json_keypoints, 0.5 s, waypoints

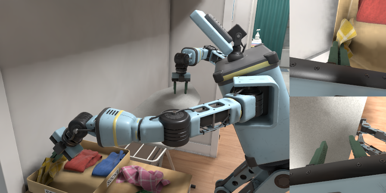R 391 -251 1011, 0 0 -100, -97 -26 0, 55. L 734 534 962, 66 -1 -76, -75 11 -65, 3. Base. Camera 179 1154 1466, 29 -90 -33, -95 -30 -1
{"right": {"points": [390.5, -251.0, 1131.5, 426.8, -240.9, 1011.6, 354.7, -260.3, 1011.3]}, "left": {"points": [655.6, 534.8, 1052.4, 725.7, 535.3, 954.3, 742.7, 532.7, 969.1]}, "base": [0.0, 0.0, 0.000]}

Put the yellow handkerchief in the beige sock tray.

{"right": {"points": [390.4, -250.9, 1131.4, 426.8, -240.9, 1011.5, 354.6, -260.3, 1011.3]}, "left": {"points": [614.0, 540.6, 1010.1, 680.4, 538.6, 909.7, 696.0, 536.7, 922.1]}, "base": [0.0, -0.2, 0.000]}
